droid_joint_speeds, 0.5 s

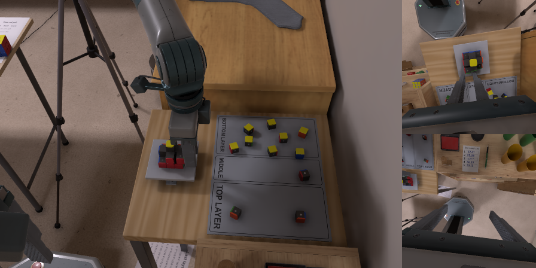R joints 100 36 -78 131 -72 98 -83, 422 -131 1196, 0 0 -100, 0 -100 0, 128. L joints 65 54 -80 117 -108 87 67, 511 285 929, 0 0 -100, -8 100 0, 24. Torso joints 815. Base. Camera 648 -197 1603, -14 62 -77, 98 17 -5

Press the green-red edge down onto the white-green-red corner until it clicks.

[0.00, 0.00, 0.00, 0.00, 0.00, 0.00, 0.00, 0.00, 0.00, -0.01, 0.00, 0.00, 0.00, 0.00, 0.00, 1.00, 0.000, 0.000, 0.000, 0.000]
